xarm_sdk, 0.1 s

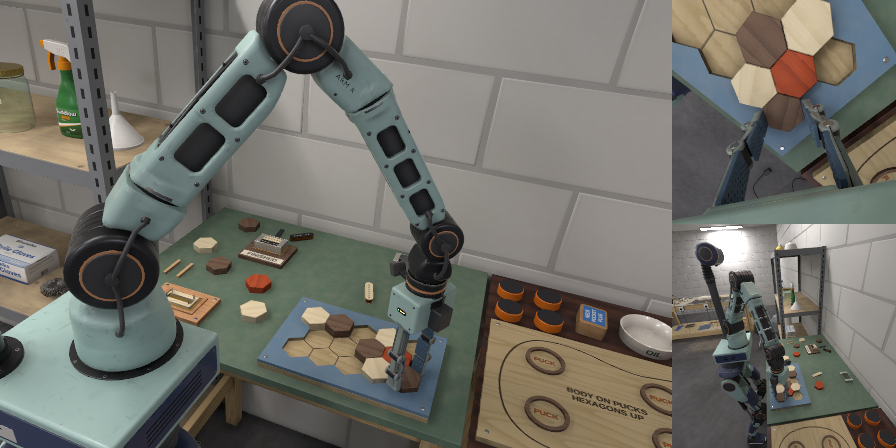R 282 -368 34, 0 1 -100, 87 -50 0, 51. Base. Camera -383 -426 657, 84 27 -47, 35 -93 8
arm.set_servo_cartesian([282.2, -368.1, 33.6, -179.8, -0.3, 60.0])
arm.set_gripper_position(317)
base.move(0.0, 0.0, 0.0)

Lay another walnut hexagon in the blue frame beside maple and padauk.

arm.set_servo_cartesian([282.2, -368.2, 33.5, -179.9, -0.4, 60.1])
arm.set_gripper_position(406)
base.move(-0.1, -0.2, 0.0)
